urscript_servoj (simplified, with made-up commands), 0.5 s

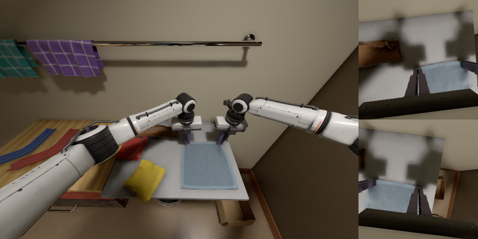R joints 80 40 -93 83 83 -73 45, 544 -214 794, 9 7 -99, -1 -100 -7, 5. L joints 69 -1 -74 58 62 -86 55, 548 -41 794, 9 -7 -99, -1 -100 7, 4. Torso joints 327. Base. Head 0 42. Camera 153 0 1303, 74 0 -67, 0 -100 0
right: servoj([1.3985, 0.6935, -1.6274, 1.4529, 1.4473, -1.2784, 0.7861])
right: rq_move(245)
left: servoj([1.2096, -0.0209, -1.2862, 1.0147, 1.0806, -1.5041, 0.9678])
left: rq_move(246)
set_torso([0.327])
set_base([0.000, 0.000, 0.0000])
set_head([0.0016, 0.7330])

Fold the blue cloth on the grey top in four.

right: servoj([1.4543, 0.7778, -1.5904, 1.6164, 1.4574, -1.3407, 0.8572])
right: rq_move(242)
left: servoj([1.2366, 0.0454, -1.2490, 1.2147, 1.0937, -1.5987, 1.0627])
left: rq_move(243)
set_base([0.000, 0.000, 0.0002])
